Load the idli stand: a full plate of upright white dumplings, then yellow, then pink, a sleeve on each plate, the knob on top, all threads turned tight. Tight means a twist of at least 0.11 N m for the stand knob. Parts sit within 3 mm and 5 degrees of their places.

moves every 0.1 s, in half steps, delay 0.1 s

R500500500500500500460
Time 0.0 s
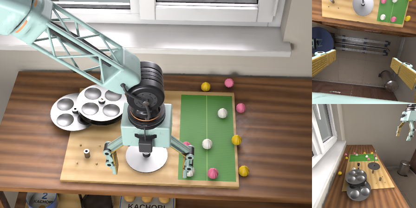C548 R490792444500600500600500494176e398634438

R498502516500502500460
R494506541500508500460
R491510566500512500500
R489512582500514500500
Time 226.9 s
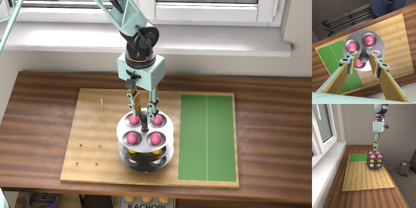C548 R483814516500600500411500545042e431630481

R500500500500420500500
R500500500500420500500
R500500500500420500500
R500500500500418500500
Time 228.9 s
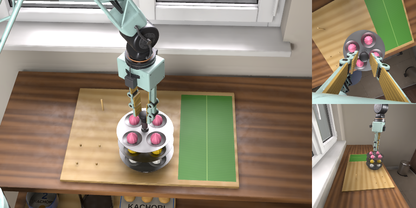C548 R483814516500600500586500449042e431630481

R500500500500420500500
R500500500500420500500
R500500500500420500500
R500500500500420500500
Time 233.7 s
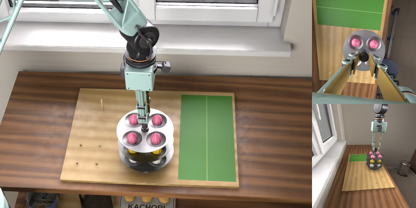C548 R483815516500600500483500401032e431630481

R500500500500582500500
R500500500500582500500
R500500500500582500500
R500500500500580500500
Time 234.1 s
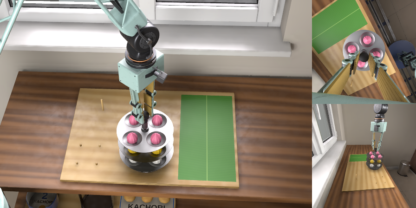C548 R483815516500600500429500430032e431630481

R500500500500580500500
R500500500500580500500
R500500500500582500500
R500500500500582500500
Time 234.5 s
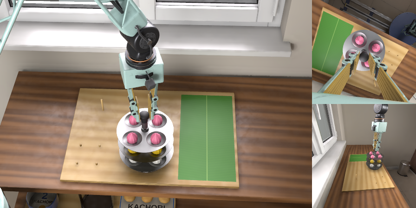C548 R483815516500600500401500483032e431630481

R500500500500580500500
R500500500500580500500
R500500500500580500500
R500500500500576500500
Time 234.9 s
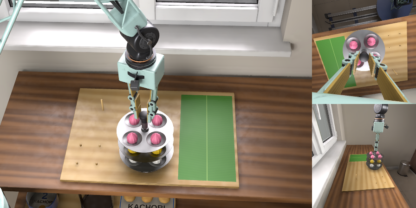C548 R483815516500600500410500543032e431630481

R500500500500546500500
R500500500500516500500
hold
hold
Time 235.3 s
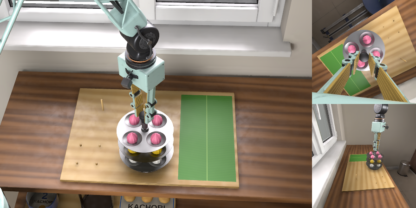C548 R483815516500600500425500567032e431630481

R500500500500500500510
hold
hold
hold
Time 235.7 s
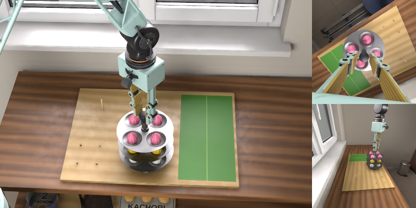C548 R483815516500600500425500567042e431630481

R500500500500494500500
R500500500500466500500
R500500500500436500500
R500500500500422500500
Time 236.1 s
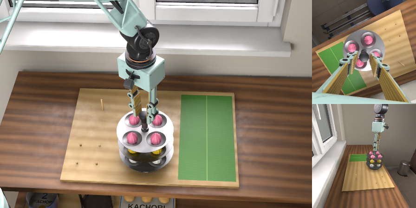C548 R483815516500600500415500553042e431630481

R500500500500418500500
R500500500500418500500
R500500500500420500500
R500500500500420500500
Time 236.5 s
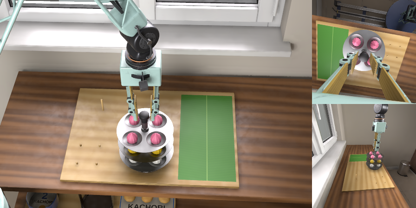C548 R483815516500600500400500494042e431630481

R500500500500420500500
R500500500500418500500
R500500500500420500500
R500500500500420500500
